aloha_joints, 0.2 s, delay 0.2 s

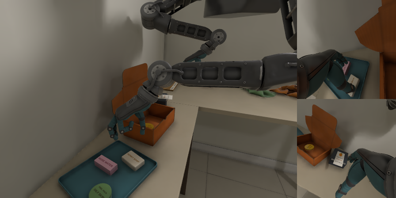R joints 68 -7 -140 135 -143 115 7, 133 -54 195, 6 12 -99, 89 -46 -1, 96, tips 15 -12 123, 21 106 124, 4 106 125, -13 107 122. L joints -7 36 -21 106 8 -55 39, 461 284 105, -1 0 -100, -100 -9 1, 72, tips 15 -3 124, 24 -90 125, 6 -91 126, -10 -40 66. Torso joints 554. Base. Camera 454 733 419, -12 -91 -40, -99 13 0
[-0.114, 0.622, -0.365, 1.846, 0.139, -0.959, 0.683, 0.75, 0.015, -0.003, 0.124, 0.024, -0.090, 0.125, 0.006, -0.091, 0.126, -0.010, -0.040, 0.066, 1.182, -0.116, -2.435, 2.356, -2.497, 2.008, 0.125, 1.00, 0.015, -0.012, 0.123, 0.021, 0.106, 0.124, 0.004, 0.106, 0.125, -0.013, 0.107, 0.122, 0.554, 0.000, 0.000, 0.000]

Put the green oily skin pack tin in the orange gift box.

[0.056, 0.788, -0.411, 1.562, 0.557, -0.717, 0.341, 0.76, 0.015, -0.003, 0.124, 0.024, -0.091, 0.125, 0.006, -0.091, 0.126, -0.010, -0.040, 0.066, 1.182, -0.116, -2.435, 2.356, -2.496, 2.008, 0.124, 1.00, 0.015, -0.012, 0.123, 0.021, 0.106, 0.124, 0.004, 0.106, 0.125, -0.013, 0.107, 0.122, 0.554, 0.000, 0.000, 0.000]
